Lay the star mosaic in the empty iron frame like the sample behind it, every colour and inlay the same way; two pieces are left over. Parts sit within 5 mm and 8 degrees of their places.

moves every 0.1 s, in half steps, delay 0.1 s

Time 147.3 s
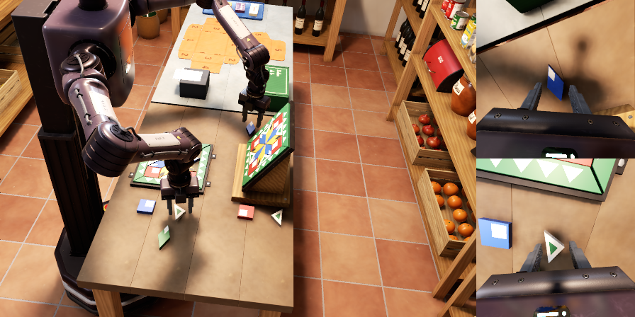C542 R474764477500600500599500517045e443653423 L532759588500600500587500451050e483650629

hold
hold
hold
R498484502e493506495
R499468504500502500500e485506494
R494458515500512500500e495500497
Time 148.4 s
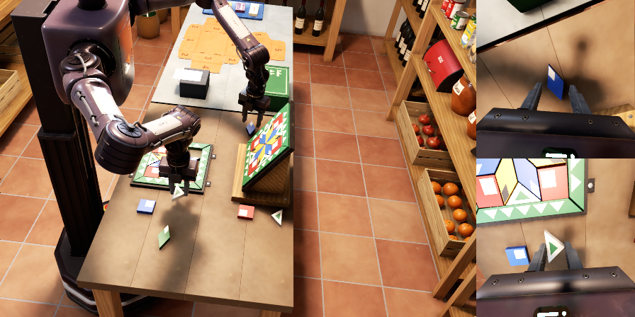C542 R472755494500600500597500474033e457655432 L532759588500600500587500451050e484650629

R483498612500584500500e598518598
R481498614500586500500e592518609
R482498616500586500500e583506621
R483498614500584500500e568500625
R483500614500586500500e553496629
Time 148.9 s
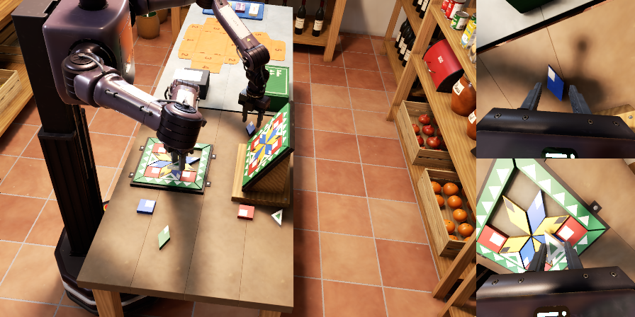C542 R467755525500600500550500413033e481658462 L532759588500600500587500451050e483650629

R481504614502584500500e536502628
R486510589502566498500e521512594
R490514554500542500500
R493512523500522500500
R497504505
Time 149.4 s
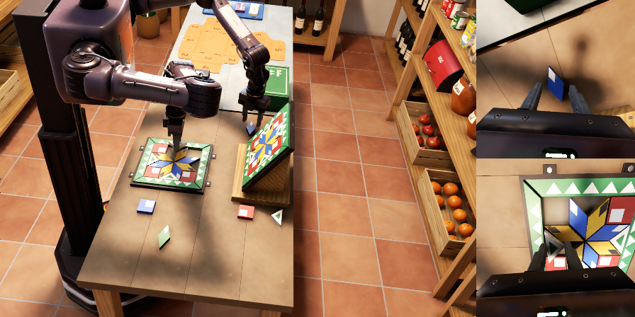C542 R464757549500600500493500400033e487661485 L532759588500600500587500451050e483650629

hold
hold
hold
hold
hold
R499498496
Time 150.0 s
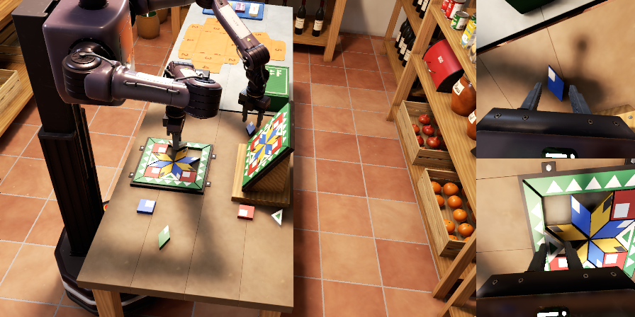C542 R464757549500600500492500400033e487661485 L532759588500600500587500451050e483650629

hold
hold
hold
R498506498500502500500 L498508498
R498512498 L495518497
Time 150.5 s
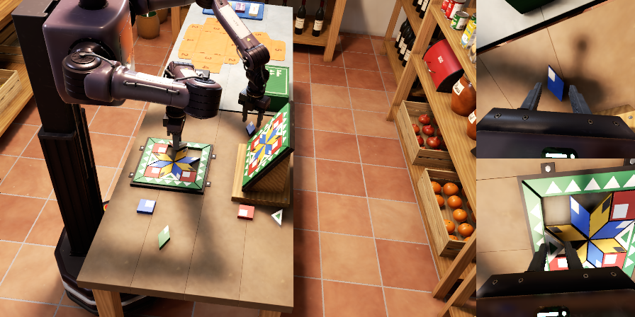C542 R464758548500600500491500400033e487661485 L532760588500600500587500451050e484650629

R498514498 L495522497502498498500
R500514500 L500516498
R500512502 L498510500500500500500
R500508502500500500510 L498506500500500500477
R500504502500500500507
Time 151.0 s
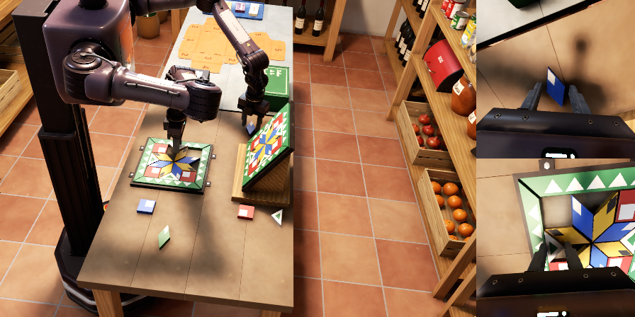C542 R465762549500600500491500400033e487663485 L532764588500600500587500452050e484653628

L498500498
R498500498
hold
hold
hold
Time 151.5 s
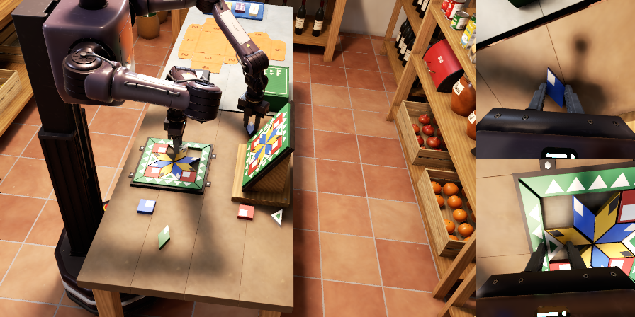C542 R465762549500600500491500400040e487664486 L532765588500600501588500452033e484653628

hold
R498496498 L498494498
R498486498 L498482498
R499476496500502500510 L495468497
R501472478500506500500 L480458489500498500500
R504474451500514498500e499460452 L460456478500494500500
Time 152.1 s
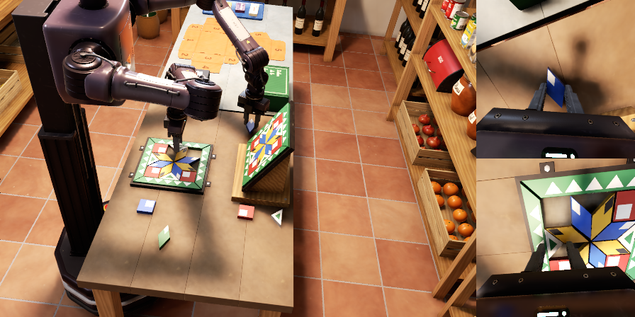C542 R465758547500600500489500401040e487661483 L530759587500600500588500452033e483650630

R516484408502530498500e484452411 L428468454500488500500e494482513
R527494376500544500500e463468368 L397482435500484500500e498488500
R538500367500550502500e444494351 L383494425500482500500
R545500372500550500500 L383498425500480502500
R553500383500550500500 L384500429500480502500
